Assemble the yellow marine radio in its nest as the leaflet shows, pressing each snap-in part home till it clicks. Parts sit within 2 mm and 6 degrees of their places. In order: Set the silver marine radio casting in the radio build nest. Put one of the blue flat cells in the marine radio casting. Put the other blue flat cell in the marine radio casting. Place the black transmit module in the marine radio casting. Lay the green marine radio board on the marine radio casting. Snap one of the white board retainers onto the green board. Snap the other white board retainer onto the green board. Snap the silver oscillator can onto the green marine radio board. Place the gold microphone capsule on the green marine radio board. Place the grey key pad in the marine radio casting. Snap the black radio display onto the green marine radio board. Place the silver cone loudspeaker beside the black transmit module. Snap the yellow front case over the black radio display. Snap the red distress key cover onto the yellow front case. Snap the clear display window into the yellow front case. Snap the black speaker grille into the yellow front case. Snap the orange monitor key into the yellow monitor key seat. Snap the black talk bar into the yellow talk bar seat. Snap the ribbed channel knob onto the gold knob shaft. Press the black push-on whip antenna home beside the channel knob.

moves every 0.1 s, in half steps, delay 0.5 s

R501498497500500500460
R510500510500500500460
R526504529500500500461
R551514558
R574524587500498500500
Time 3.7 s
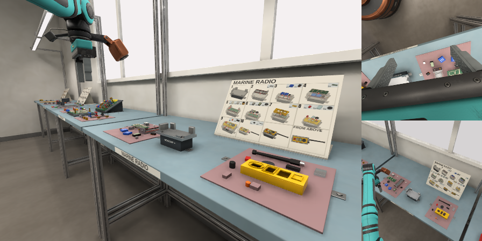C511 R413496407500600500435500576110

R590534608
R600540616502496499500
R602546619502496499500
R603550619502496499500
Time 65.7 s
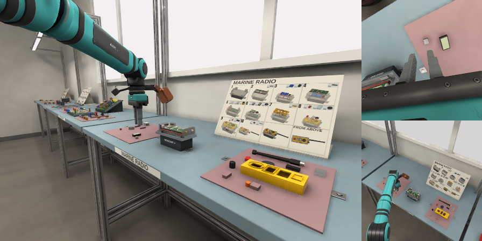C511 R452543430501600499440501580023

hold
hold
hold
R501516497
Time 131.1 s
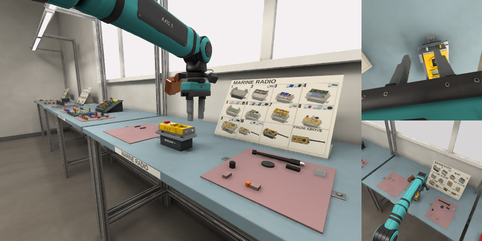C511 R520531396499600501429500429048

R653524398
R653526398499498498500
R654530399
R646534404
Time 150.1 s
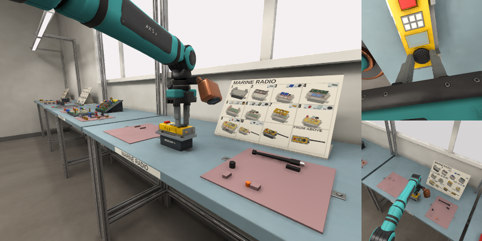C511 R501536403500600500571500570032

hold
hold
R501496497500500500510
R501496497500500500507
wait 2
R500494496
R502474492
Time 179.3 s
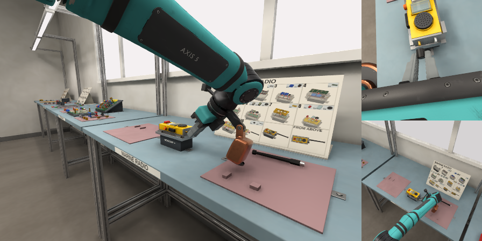C511 R509542389450571550571500570015

R489498509
R491496508
R493496504
R497496499
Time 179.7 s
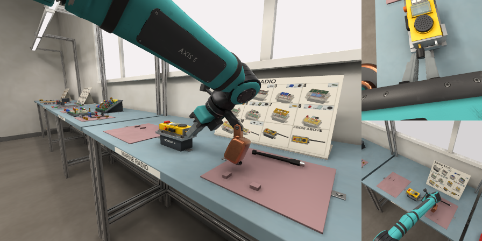C511 R508542391450571550571500570015

R501498497
hold
hold
hold
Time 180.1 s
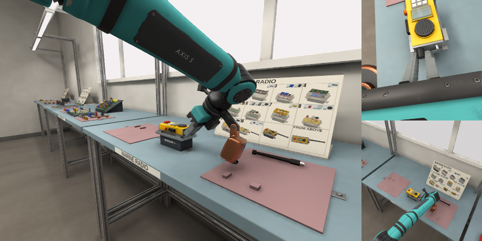C511 R506542392451571550572500570015

hold
hold
R501496497
hold
hold
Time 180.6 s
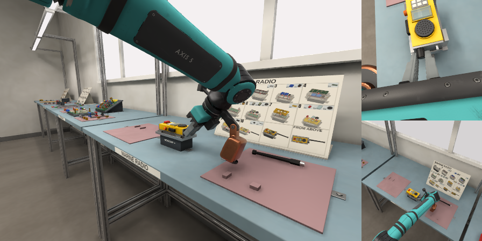C511 R507542392450571550571500570015

R501496497
R501496497500500500510
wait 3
R502494495
R516480484499500498500
R541466470495500496500
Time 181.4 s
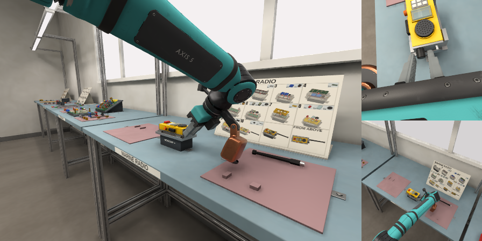C511 R507542392450571550571500570025

R586466456487500485500
R626476450475498473500
R656490447466498464500
R672500447460498458500
R679508447457498456500
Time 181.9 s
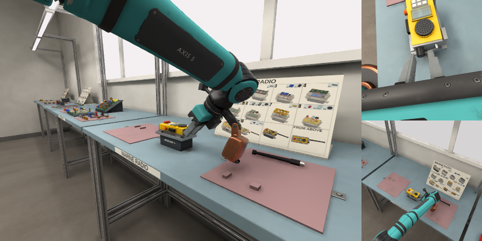C511 R509540390451571550571500570025

R681514446456498454500
R682520448455498452500
R678524450456498454500
R664528456460498458500
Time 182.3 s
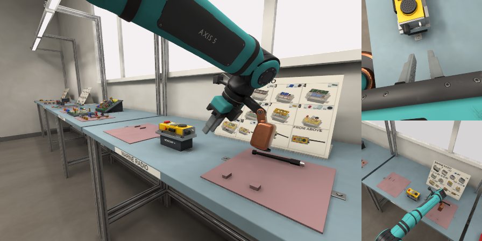C511 R529537383462584539571500571025

R643532461466498464500
R610538470474500474500
R580540478482500480500
R548536487
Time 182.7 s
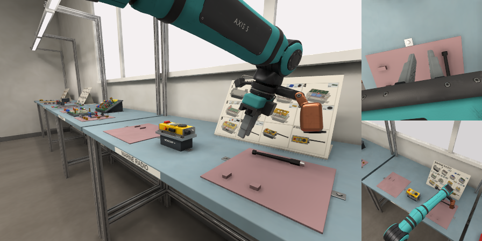C511 R555540375482597518570500572025

R524532493
hold
hold
R500502500
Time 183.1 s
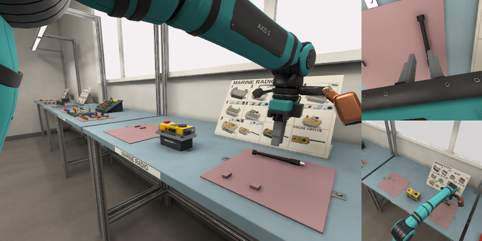C511 R574545369497600502569500572025

hold
hold
hold
hold
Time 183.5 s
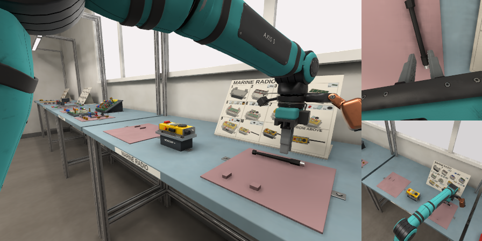C511 R578550369500600500569500572025

hold
hold
R496496500
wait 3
R498502501500500500497
R498518501500498500500
R498534501
R498542501
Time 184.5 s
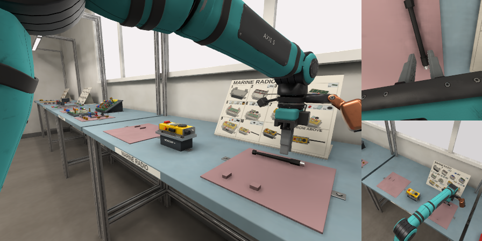C511 R578550369500600500569500572025

R499536498500498500500
R499524498
hold
hold
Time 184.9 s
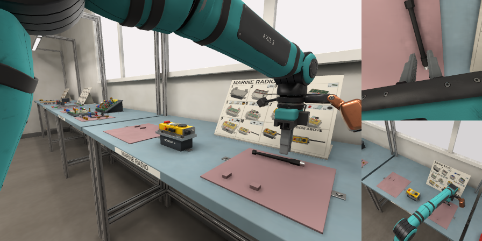C511 R578551369500600500569500572022

hold
hold
R498498501500500500478
hold
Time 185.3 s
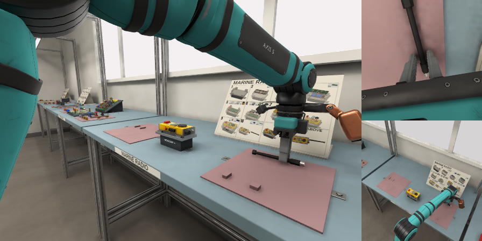C511 R578556369500600500568500573022

hold
hold
R497494499500498500500
R496476500500488500500
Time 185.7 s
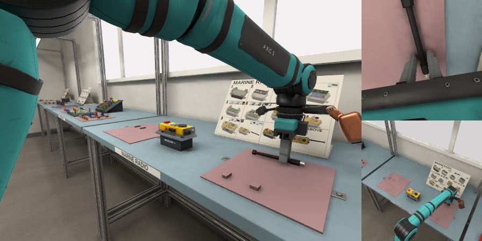C511 R578557369500600500568500573020

R491454500500474500500
R481438504500446500500
R467434507500420500500
R454440512500402500500
R442450515500392500500
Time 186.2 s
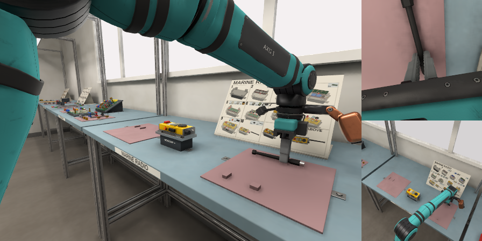C511 R578557369500600500568500573010

R436460517502388499500
R430468519502386499500
R428474520502386499500
R428478520500386500500
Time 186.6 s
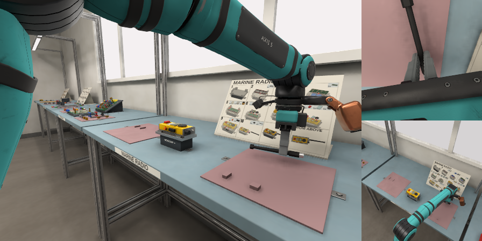C511 R575549370500600500546500589010

R428482520500386500500
R427486521501386502500
R427488521501386502500
R427488521501384502500
